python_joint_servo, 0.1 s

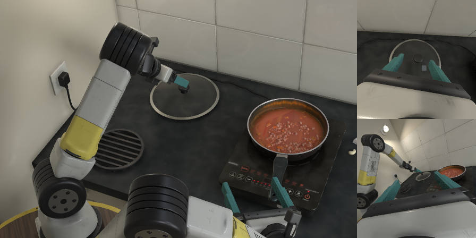R joints 24 19 -1 119 68 92 48, 500 -94 1171, 11 99 -7, 98 -12 -17, 110. L joints 1 36 -60 115 105 33 75, 541 585 964, 57 34 -75, 52 -86 0, 81. Camera 109 -889 2240, 20 69 -69, 94 -34 -7
right.servo_j([0.424, 0.334, -0.013, 2.071, 1.182, 1.614, 0.845])
right.gripper.move(0.110)
left.servo_j([0.020, 0.623, -1.042, 2.002, 1.835, 0.577, 1.305])
left.gripper.move(0.081)

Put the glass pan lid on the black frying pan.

left.servo_j([0.020, 0.621, -1.043, 2.003, 1.834, 0.576, 1.305])
